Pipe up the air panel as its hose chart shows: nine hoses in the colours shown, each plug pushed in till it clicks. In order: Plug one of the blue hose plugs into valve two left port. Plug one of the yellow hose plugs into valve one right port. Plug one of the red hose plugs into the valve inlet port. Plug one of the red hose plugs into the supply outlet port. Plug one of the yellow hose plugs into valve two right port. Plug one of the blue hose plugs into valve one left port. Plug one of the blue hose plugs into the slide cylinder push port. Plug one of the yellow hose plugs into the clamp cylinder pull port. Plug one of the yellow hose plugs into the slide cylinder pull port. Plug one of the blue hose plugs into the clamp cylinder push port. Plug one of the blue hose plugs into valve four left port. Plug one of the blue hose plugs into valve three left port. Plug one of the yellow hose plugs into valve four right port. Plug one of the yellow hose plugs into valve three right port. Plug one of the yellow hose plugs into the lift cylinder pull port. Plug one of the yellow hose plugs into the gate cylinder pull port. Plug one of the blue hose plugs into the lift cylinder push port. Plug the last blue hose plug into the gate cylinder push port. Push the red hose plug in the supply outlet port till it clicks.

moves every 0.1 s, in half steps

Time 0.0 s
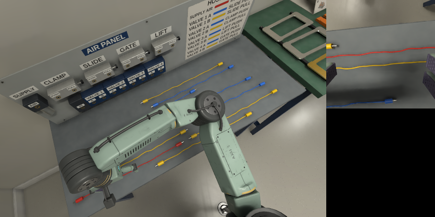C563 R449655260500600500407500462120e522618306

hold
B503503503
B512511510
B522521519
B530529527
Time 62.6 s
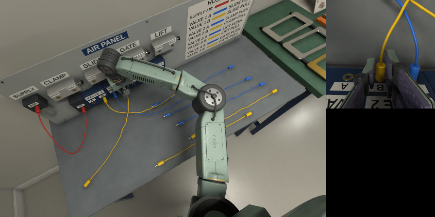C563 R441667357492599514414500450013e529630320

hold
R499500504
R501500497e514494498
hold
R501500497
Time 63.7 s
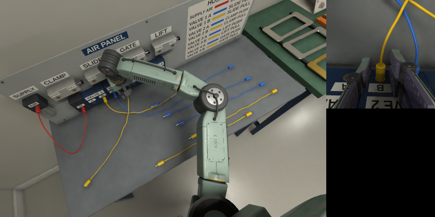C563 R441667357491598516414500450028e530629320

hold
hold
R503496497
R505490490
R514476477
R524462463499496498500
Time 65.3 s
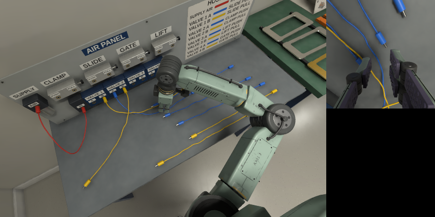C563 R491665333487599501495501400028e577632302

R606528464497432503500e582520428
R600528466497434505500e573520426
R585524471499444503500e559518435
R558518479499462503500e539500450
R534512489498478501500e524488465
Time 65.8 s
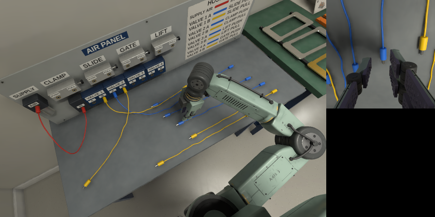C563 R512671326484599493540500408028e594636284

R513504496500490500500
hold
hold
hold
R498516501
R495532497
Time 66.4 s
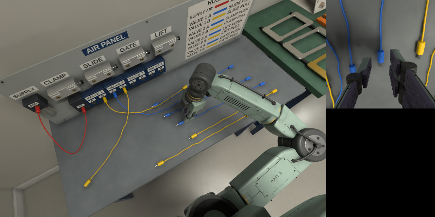C563 R513672326485599493543500410028e595635282

R490550495
R488558495e499528504
R491554497498498501500e503524501
R495542497e502516499
R497528499e502514499
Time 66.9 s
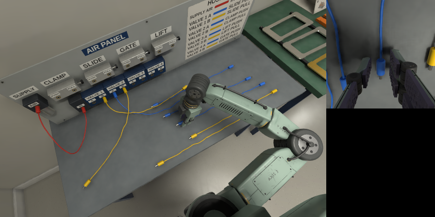C563 R511685325484598492544500410028e596642283

R500516500
R500506500
hold
R500502500500500500472
hold
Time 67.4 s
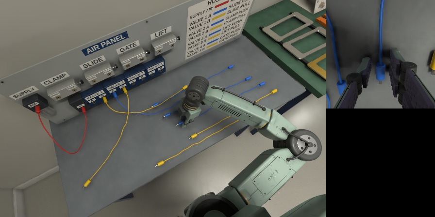C563 R511687325485598492544500410027e596643283

hold
hold
hold
hold
hold
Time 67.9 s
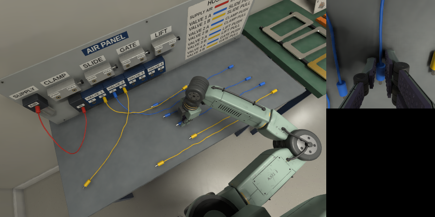C563 R511687325485598492544500410013e596643283

hold
hold
hold
R500492500
R494480500500502500500
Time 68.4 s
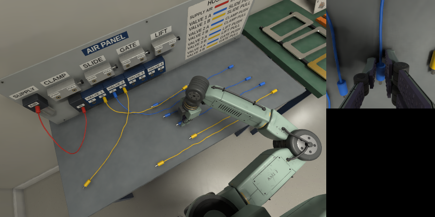C563 R511686325484598492543500410013e596643283

R475466500501512497500
R451458499501524496500
R422458500501536496500e453444549
R399460501499546496500e437434558
R384464499499552498500e419432563
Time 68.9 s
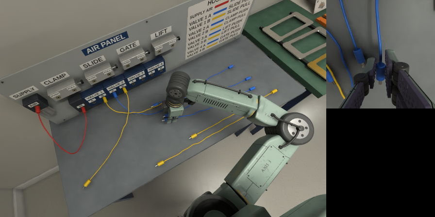C563 R492675325487599496515498401013e586631293

R384468497501554497500e415434556
R380468498502556499500e406434553
R380470498502556499500e398458556
R380474500502554499500e394476555
R380476498503554501500e386490551
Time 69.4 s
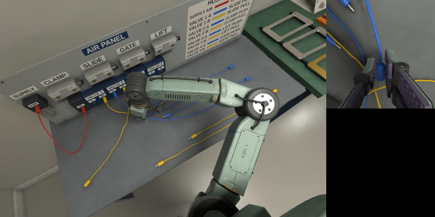C563 R461668324489599504466500406013e560618308

R378478499503556501500e382492544
R380480498505554503500e382502538
R378484499505554503500e375502529
R378488499503554503500e376492514
R383492502504554505500e383486502
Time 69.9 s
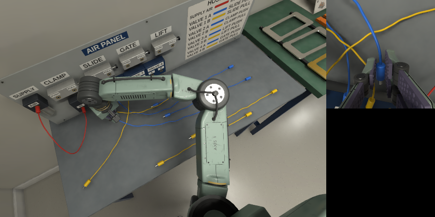C563 R429663323492599511426501433013e527616316

R392494505506548506500e390512504
R414504515504536505500
R437514526501522504500
R459520536503512501500
R475520540503504501500
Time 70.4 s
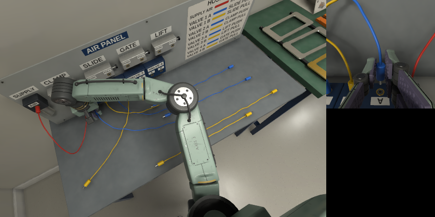C563 R411665329493599515412501453013e505619316

R487518531
R493512523
R497506509
hold
hold
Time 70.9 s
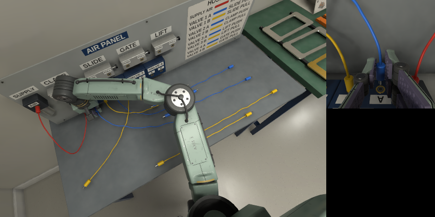C563 R409668332492598515412500453013e503621316

R501500502
hold
R497500505
R495500510
R494500513
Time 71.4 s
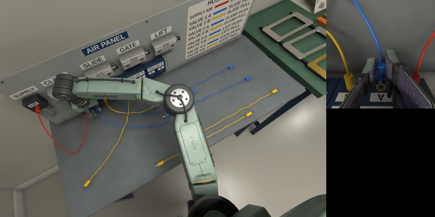C563 R409668334492599515412500453013e502621316

R493500511
R495500512
R495500512
R494500514e495498497
R492500519e491498497
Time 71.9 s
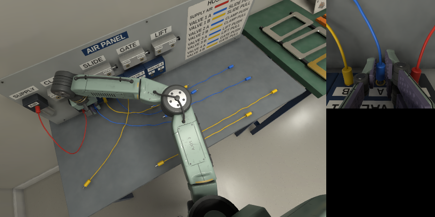C563 R407667337492599515412500452013e500622315

R490500522e486498496
R490500522501500502500
hold
hold
R499502504
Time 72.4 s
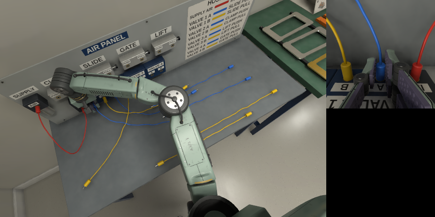C563 R406667338492599514412500452013e498622315

R502502499
R503500497
hold
hold
R502500499499502498515
hold
